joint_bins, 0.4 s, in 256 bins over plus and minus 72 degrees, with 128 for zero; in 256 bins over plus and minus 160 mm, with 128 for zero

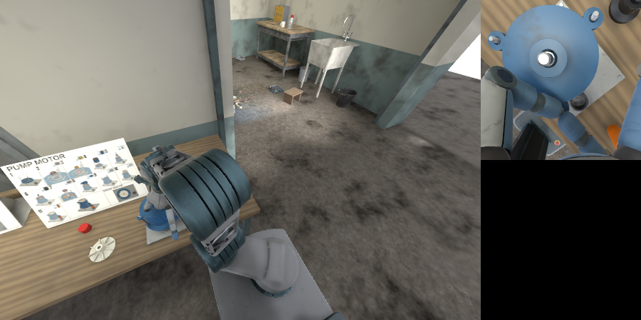R joints -54 34 -12 140 -11 42 115, 392 280 135, 11 19 -98, 8 -98 -19, 2, tips 0 -12 128, 125 0 137, 0 9 125, -126 0 136. Torso joints 582. Base. Camera 12 132 733, 62 -27 -74, -39 -92 0

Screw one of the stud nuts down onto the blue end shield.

109 157 136 121 125 129 203 0 128 128 128 128 128 128 128 128 128 128 128 128 128 128 128 128
